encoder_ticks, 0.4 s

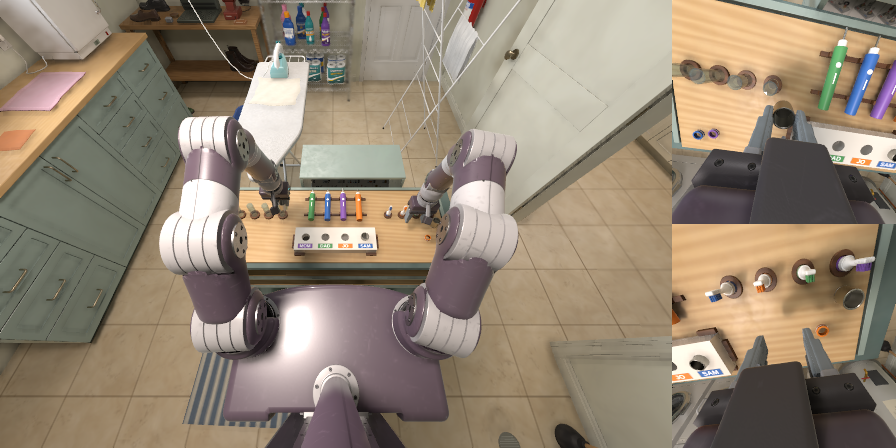R joints 17 46 24 85 2 25 -18, 465 -310 106, 0 1 -100, 0 -100 -1, 52. L joints 3 35 27 91 2 15 -5, 510 209 157, 21 0 -98, -1 -100 -1, 31. Torso joints 854. Base. Head 0 60. Camera 10 0 863, 50 0 -87, 0 -100 0
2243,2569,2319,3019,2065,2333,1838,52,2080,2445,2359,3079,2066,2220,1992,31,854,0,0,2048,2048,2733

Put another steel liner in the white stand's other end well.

2350,2677,2249,2868,2052,2444,1743,52,1975,2346,2443,3229,2110,2086,1960,26,854,0,0,2048,2049,2733
